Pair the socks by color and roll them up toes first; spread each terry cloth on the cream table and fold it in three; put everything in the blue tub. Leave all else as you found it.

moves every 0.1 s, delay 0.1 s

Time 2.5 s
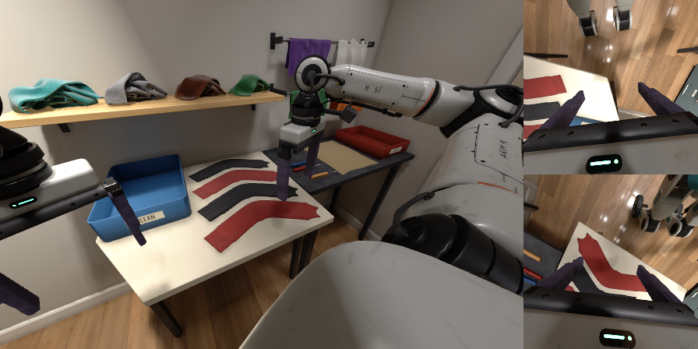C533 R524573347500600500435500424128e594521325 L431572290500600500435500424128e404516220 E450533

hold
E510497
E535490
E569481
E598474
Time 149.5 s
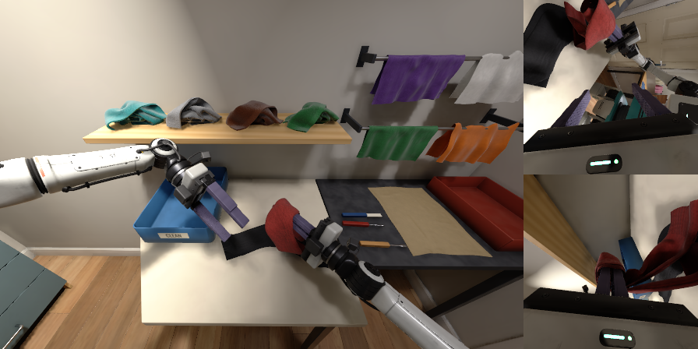C538 R516607345437500578468591474004e603603232 L484593313570552451551416482100e394540287 E500538

L490498496487491502500
L490498497488490502500
L490497497488490501500
L489497497487491501500
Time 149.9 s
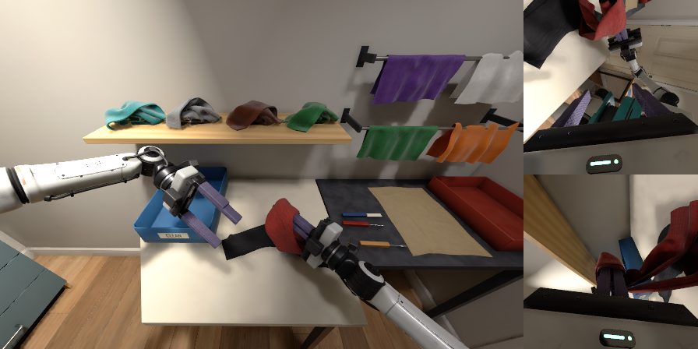C538 R516607345437500578468591474004e603603232 L479592311576545453554416506100e389541283 E500538

L489498498487491502500
L489498498487491502500
L489498497487492501500
L489498497487492501500e492498492
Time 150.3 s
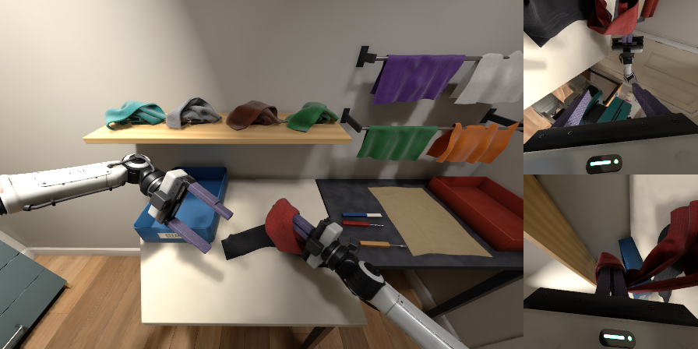C538 R516607345437500578468591474004e603603232 L474591310581538455553421530100e385542279 E500538

L488497498486492502500
L488496498486492502500
L488498498486493501500
L488498498486493501500
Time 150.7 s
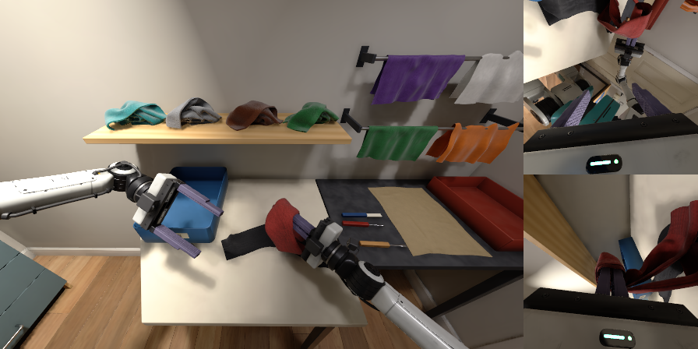C538 R516607345437500578468591474004e603603232 L469589309586530459550431553100e381542274 E500538

L488498499487492502500
L489497499487492502500
L488497500486493501500
L488498500486493501500
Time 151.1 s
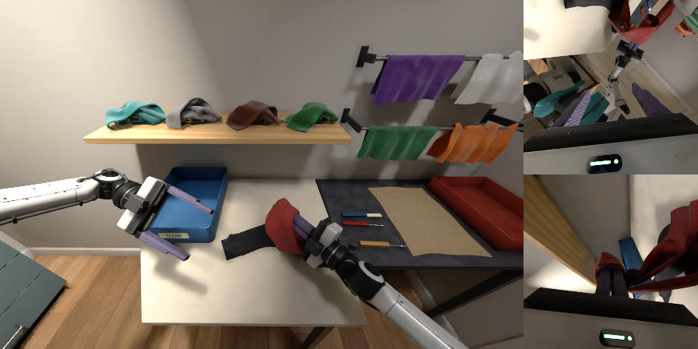C538 R516607345437500578468591474004e603603232 L464588309590524463544445571100e377542270 E500538

L488498501486493501500
L488497501486494501500
L488498501485494501500
L489499501485494501500
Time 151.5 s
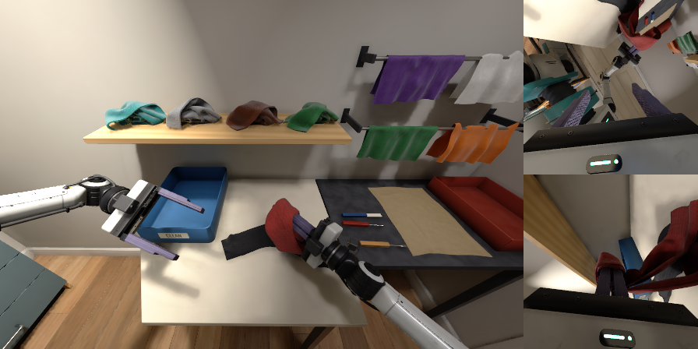C538 R516607345438500578468591474004e603603232 L459587309593518468536463586100e375543266 E500538

L488498501486494501500
L488498501486494501500
L489498501485494501500
L489499501486494501500
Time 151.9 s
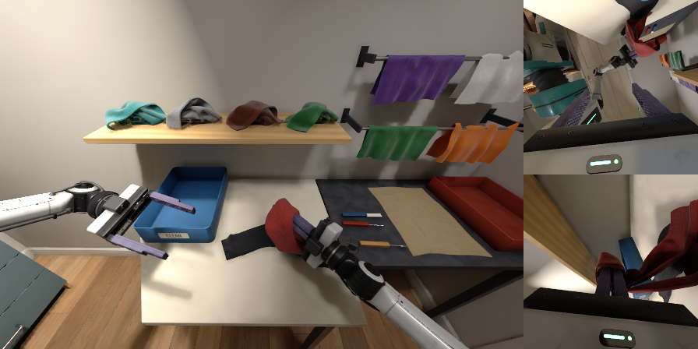C538 R516607345438500578468591474004e603603232 L453586309596513474528485595100e373543263 E500538

L491499501489495501500
L493499501492497501500
L497499501496499500500
Le501496502
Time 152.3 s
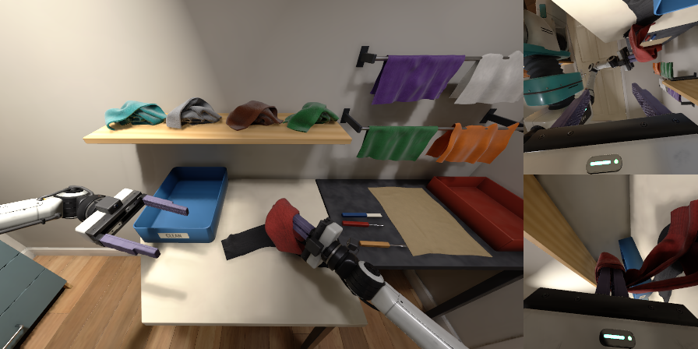C538 R516607345438500578468591474004e603603232 L450586310597511478522500598100e371543260 E500538

L500500500500500500500
hold
hold
R499498500500499500500
R495494499501498499500
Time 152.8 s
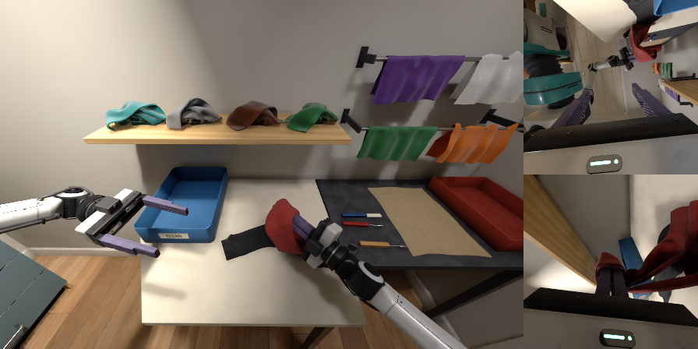C538 R516608345438500578468591474004e603603232 L450586310597511478522500598100e371542261 E500538

R491489498501497498500
R487484497502496498500
R484480495502494498500
R481476494503493497500
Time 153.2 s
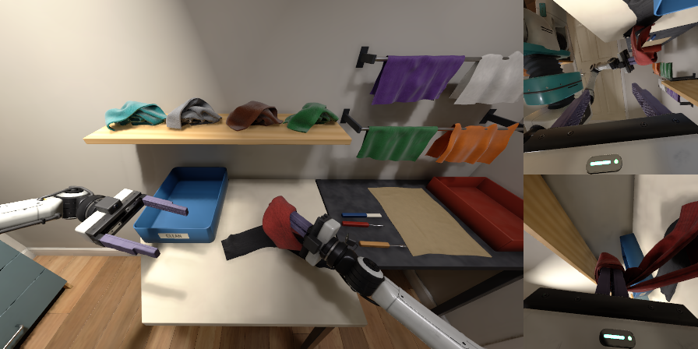C538 R512603344434500575471592475004e606601236 L450586310597511478522500598100e371542260 E500538

R479474492504492496500
R478473489504491496500
R477472486505490495500
R477472483506490495500
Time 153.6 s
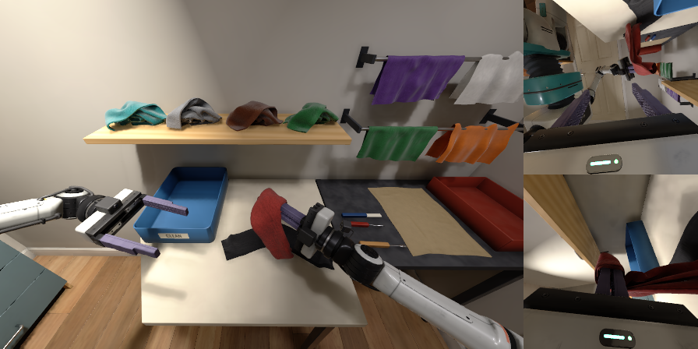C538 R503592340426500567479595477004e611592247 L450586310597511478522500598100e371542260 E500538

R478473481506489495500
R479473479507488495500
R480475476508488495500
R481476473508489495500
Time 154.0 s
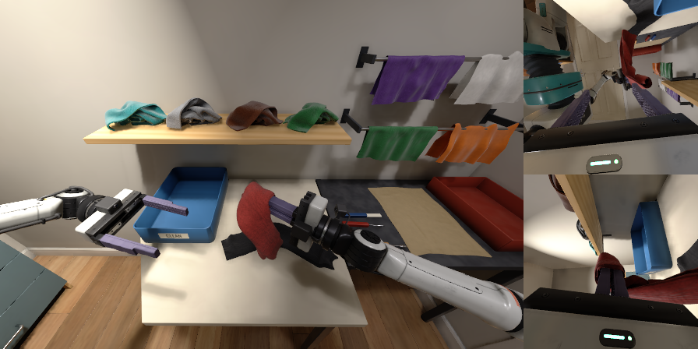C538 R493580332416500554490598484004e616580259 L450586310597511478522500598100e371542261 E500538

R484478471509489495500
R486481469511488495500
R489483466512487495500
R493484462513487495500
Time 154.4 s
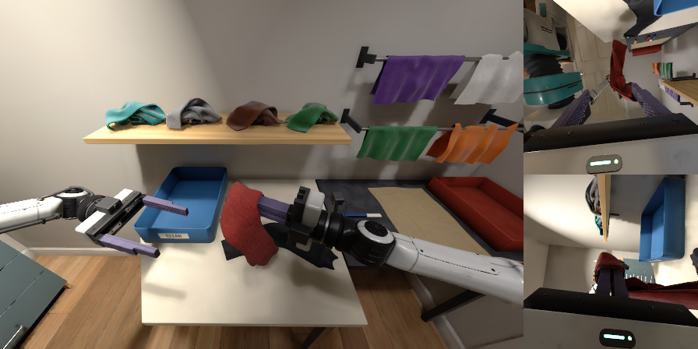C538 R486570319408500539499600498004e618569265 L450586310597511478522500598100e371542261 E500538

R497488464513489496500
R500493475510493498500
R500497488
R500499497501499500500
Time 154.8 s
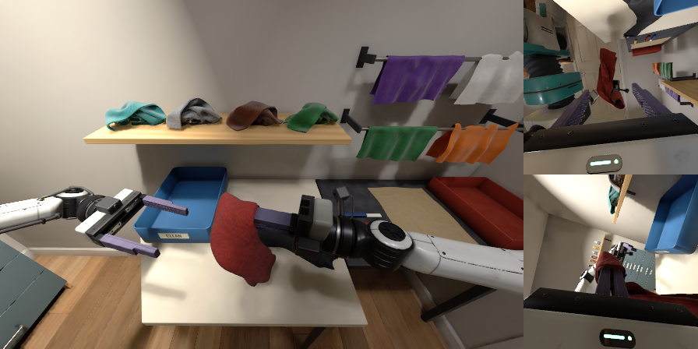C538 R484565305403500525504599516004e621563265 L450586310597511478522500598100e371542261 E500538

hold
hold
hold
hold
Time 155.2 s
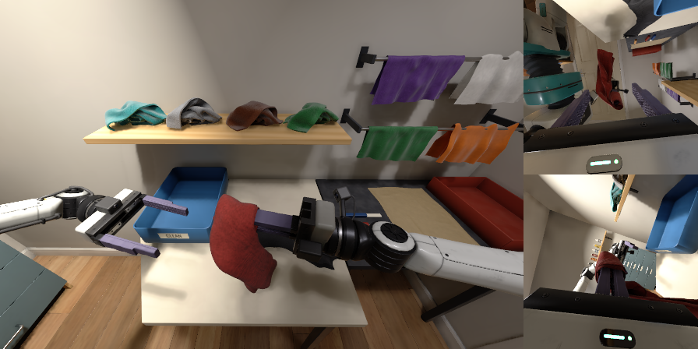C538 R484565304403500524504598517004e621563265 L450586310597511478522500598100e371542260 E500538

hold
hold
hold
hold
